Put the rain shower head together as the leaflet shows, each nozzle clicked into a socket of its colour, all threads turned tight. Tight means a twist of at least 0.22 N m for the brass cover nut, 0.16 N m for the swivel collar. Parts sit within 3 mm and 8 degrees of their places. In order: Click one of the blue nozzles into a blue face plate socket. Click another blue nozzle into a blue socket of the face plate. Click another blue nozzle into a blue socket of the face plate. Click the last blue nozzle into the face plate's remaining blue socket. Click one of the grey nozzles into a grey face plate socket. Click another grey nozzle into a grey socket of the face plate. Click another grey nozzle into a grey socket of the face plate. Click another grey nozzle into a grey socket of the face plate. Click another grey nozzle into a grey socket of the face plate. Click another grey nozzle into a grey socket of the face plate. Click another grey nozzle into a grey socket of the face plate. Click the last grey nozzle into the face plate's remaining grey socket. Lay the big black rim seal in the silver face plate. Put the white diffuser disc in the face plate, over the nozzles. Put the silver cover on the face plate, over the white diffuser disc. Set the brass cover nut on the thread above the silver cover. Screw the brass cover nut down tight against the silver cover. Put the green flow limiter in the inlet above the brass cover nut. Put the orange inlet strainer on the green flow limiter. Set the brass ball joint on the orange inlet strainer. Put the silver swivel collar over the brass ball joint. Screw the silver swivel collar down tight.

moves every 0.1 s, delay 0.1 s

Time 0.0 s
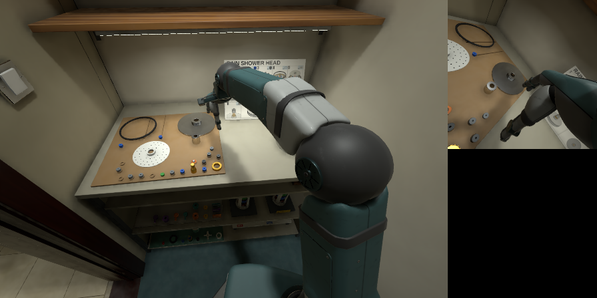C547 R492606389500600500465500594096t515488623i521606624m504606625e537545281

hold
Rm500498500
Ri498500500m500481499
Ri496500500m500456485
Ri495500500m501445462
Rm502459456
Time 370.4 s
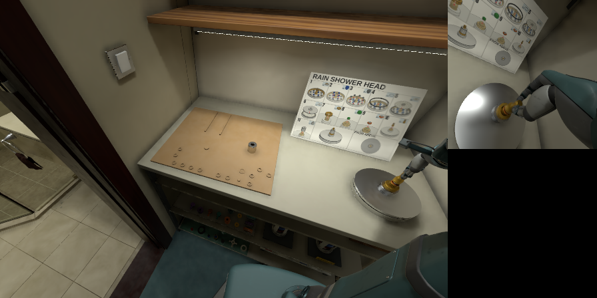C547 R647616330500600500577500564004t516532624i516558625m507545563e562538255

hold
R500500500
hold
Rt502509498i501492498
Rt500503499i500497499
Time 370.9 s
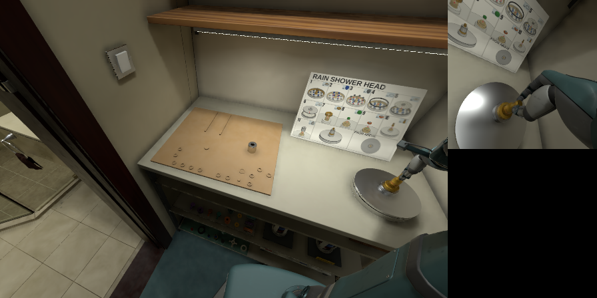C547 R647617330500600500577500564004t516532624i516558625m507545563e563538255

Rt500499500i500501500
Rt500497500i500503500
Rt500495500i500505500
Rt500490500i499513500m500499505
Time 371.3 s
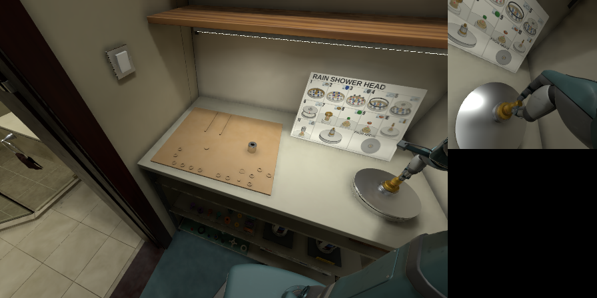C547 R647617330500600500577500564007t516530624i516559626m507545563e563538255

Rt500493500i499510500m500499504
Rt499497500m500499508
Rm500500506
Rt500501500m500500506
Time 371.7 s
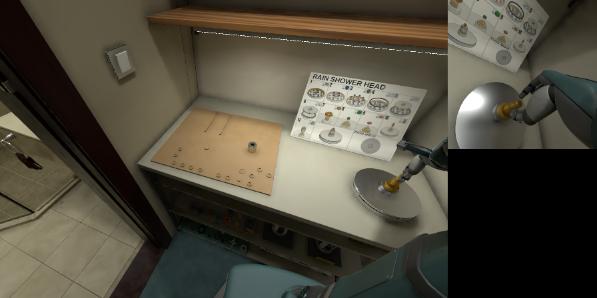C547 R647617330500600500577500564019t515523624i515570626m507544568e563538255

Rm500500502
R500496500m499500502
R500490500
R501484498
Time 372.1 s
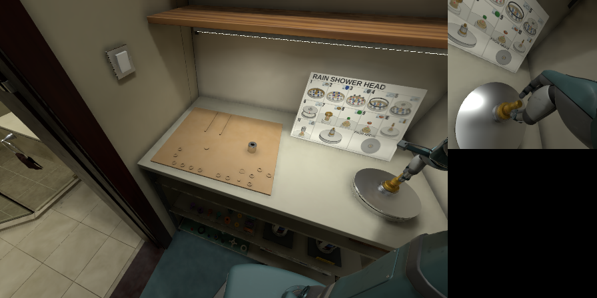C547 R647617330500600500577500564019t515523624i515571626m506543573e562538255

R503482496500501500500
R504486496501502500500
R504492496
R503496497500501500500
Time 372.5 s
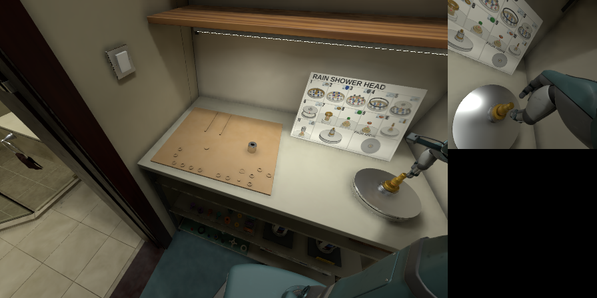C547 R648610329500600500578500563019t515523624i515571626m506543574e561537253

hold
hold
hold
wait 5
R497494501500499500500t500491500i500508500
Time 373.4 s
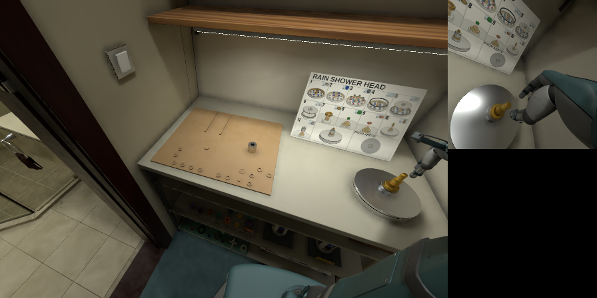C547 R648609328500600500578500562019t515523624i515571626m506543574e561537253

R492489504500498500500
R478494511500495500500
R464503519500491500500
R456507523500489500500
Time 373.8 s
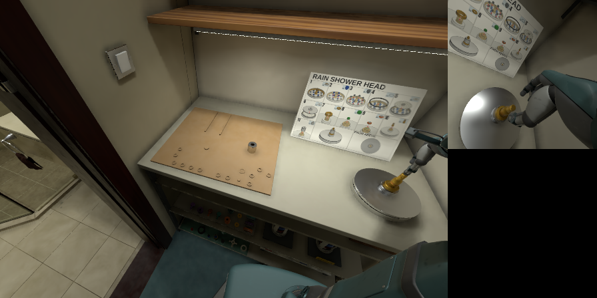C547 R642607331500600500575500567031t515515624i515579626m506543574e559537252

R453507524500489500500
R452508525500488501500
R451508526500488501500
R451508526500488500500
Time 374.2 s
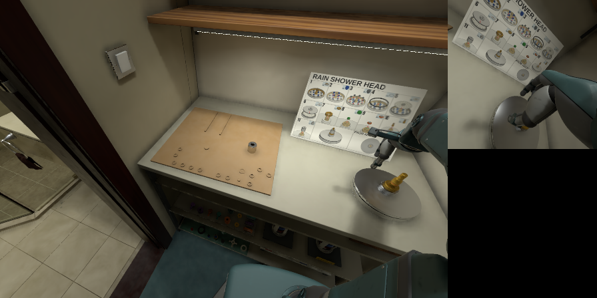C547 R622610341500600500562500579032t515515624i515579626m506543574e554536249

R451508526500487500500
R450508526500487500500
R450508526501488501500
R450508526501488501500
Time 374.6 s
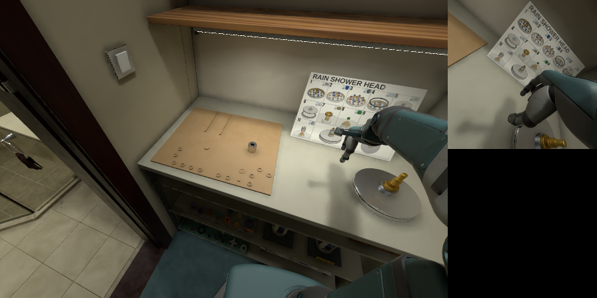C547 R600614352501600500544500590032t515515624i515579626m506543574e553536249

R450508526500487501500
R449508526500487501500
R449508526500487501500
R450508526500488501500
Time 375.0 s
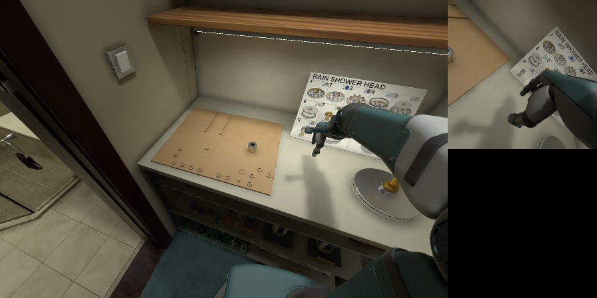C547 R582617362500600500528500596032t515515624i515579626m506543574e553536252

R450508526501488501500
R449508525501488500500
R449508524501489501500
R449508525500489501500
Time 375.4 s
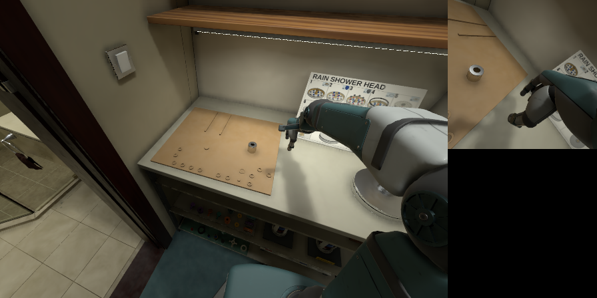C547 R562621372501600500511500599032t515515624i515579626m506543574e553537259

R451508525500490500500
R455507522500491501500
R461507519501493501500
R472507513501495500500
